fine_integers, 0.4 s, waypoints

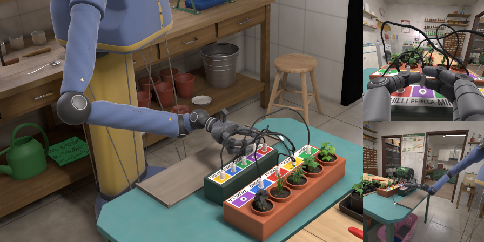R 828 -396 912, 97 -26 -5, -26 -97 0, 3, tips 0 -15 160, 15 8 162, -15 13 161. Base. Camera 1501 -1843 1878, -49 73 -47, 85 52 -7
82817,-39609,91226,21320,-2775,20366,344,0,-1550,15950,1517,778,16178,-1517,1311,16095,0,0,0

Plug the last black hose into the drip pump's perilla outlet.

83313,-39829,91215,21378,-2739,20349,0,0,773,14289,1517,-1210,14804,-1517,-740,14848,-1,-3,-1
